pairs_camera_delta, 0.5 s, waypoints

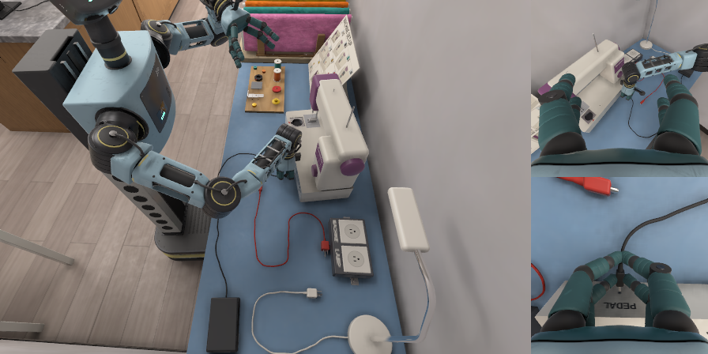R 72 -9 985, -1 54 84, -14 -83 53, 0, tips 19 -2 130, 19 7 131, -19 12 131, -19 -10 131. L -26 -371 735, 60 80 7, -74 59 -33, 112, tips 19 66 131, 19 -66 131, -19 -66 131, -19 66 131. Base. Camera 867, -2 -54 -84

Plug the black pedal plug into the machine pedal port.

R: position x=+13 y=-1 z=+1 rotation rx=+0.5 ry=+0.3 rz=-0.2 grip=+1 thumb thumb_x=+0 thumb_y=+34 thumb_z=-29 index index_x=+0 index_y=-47 index_z=-49 middle middle_x=+0 middle_y=-47 middle_z=-46 ring ring_x=+0 ring_y=+47 ring_z=-46 | L: position x=+0 y=+0 z=+0 rotation rx=+0.0 ry=+0.1 rz=+0.0 | base forward=+1 left=+0 turn_left=+0.0
